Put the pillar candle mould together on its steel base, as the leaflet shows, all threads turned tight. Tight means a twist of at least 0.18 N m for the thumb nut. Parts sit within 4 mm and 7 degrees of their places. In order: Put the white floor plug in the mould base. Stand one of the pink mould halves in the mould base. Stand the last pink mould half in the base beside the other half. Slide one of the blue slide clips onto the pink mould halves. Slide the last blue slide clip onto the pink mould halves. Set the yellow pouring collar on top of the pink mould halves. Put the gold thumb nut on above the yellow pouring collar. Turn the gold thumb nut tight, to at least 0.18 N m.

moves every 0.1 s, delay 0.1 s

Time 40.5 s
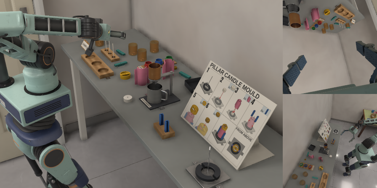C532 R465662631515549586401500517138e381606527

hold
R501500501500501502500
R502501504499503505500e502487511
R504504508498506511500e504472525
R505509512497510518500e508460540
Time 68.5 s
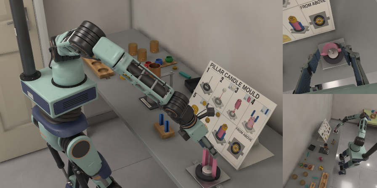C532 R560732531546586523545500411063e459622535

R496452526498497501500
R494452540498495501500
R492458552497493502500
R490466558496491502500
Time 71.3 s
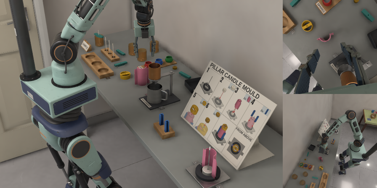C532 R502719700498597523599499512067e480593620

R496530510501493501500
R499519503501496501500
R501508500
hold
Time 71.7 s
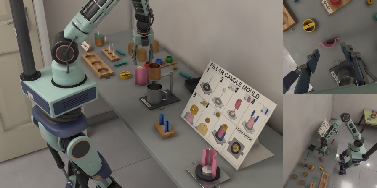C532 R501728702496597524598500519067e486599624

R500500500
hold
R500501500
R500505501
R499511503
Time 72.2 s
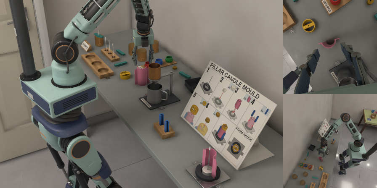C532 R501728703496597524598500518067e486599624

R499518505501499500500
R499522506
R499519506
R500513504
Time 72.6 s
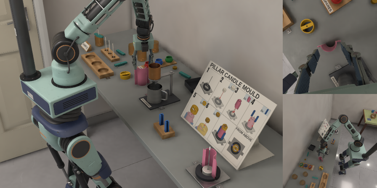C532 R501737705495597524598500519067e490604629

R500507502
R500504500
hold
hold
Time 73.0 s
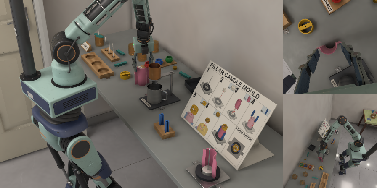C532 R501739705496597524598500519067e490606631

hold
hold
R500500500500500501478
hold
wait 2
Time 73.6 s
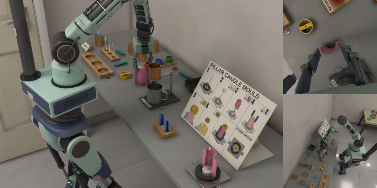C532 R501739705495597524598500519056e491606630

R500500500500500499492
hold
hold
R500500500500500500504
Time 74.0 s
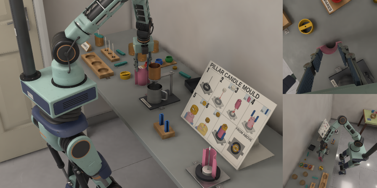C532 R501739705496597524598500519049e490606631

hold
hold
hold
hold
R500494500
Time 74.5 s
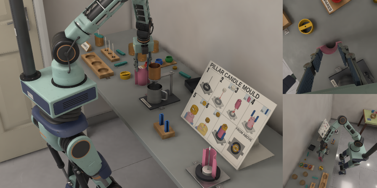C532 R501739705496597524598500519049e490606631

R500485500
R501472499500501500500
R503461498
R507448496500501501500e487480473
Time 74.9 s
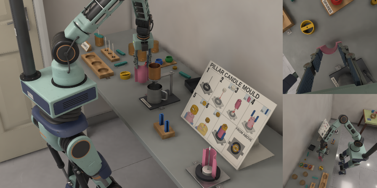C532 R501730705496597525598499518049e486600626

R511442493500502501500e485480471
R516438487499504501500e481478471
R519440482499505501500e478480473
R522445475499507501500e477481474
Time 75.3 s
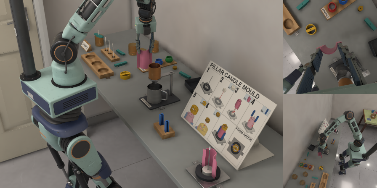C532 R506709702496597525599500515049e480593616

R523449469499508501500e475482475
R522453462499508500500e473483477
R521457457498509500500
R521461452498510501500
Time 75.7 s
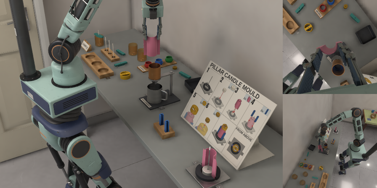C532 R515686689498597524600501504049e469584605

R520464448499510501500
R517469446499509501500
R515472444498509500500
R515476442498509500500
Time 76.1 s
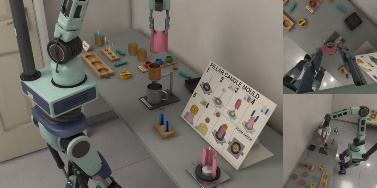C532 R523668664501597523599501488049e451577599

R514479440499510500500
R513481439499510501500e481496498
R512484438499509501500e487498496
R512488437499509500500e490498496
